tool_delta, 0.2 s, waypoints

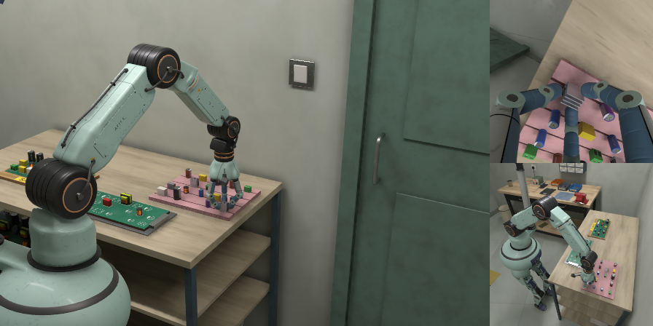R -57 876 1695, 0 100 0, -89 0 46, 27, tips 0 -21 146, 19 11 146, -18 11 146. Base. Camera 918, 0 40 92, 100 -1 0

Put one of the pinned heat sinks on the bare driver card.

R500500500500500500495t500504500i496498500m504498500
